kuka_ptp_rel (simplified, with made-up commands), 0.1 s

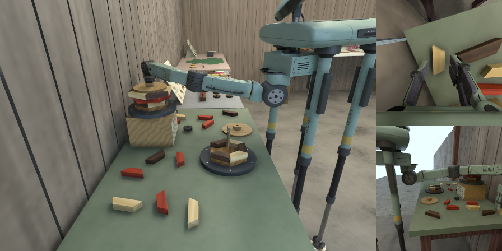R joints 20 100 94 44 80 94 61, 737 -462 50, 0 -1 -100, -82 57 -1, 47. Torso joints 607. Base. Camera 882 895 531, -24 -88 -42, -96 28 -4

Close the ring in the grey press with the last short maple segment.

PTP_REL {A1 -0.11, A2 -0.34, A3 0.13, A4 0.23, A5 0.13, A6 -0.35, A7 -0.09}
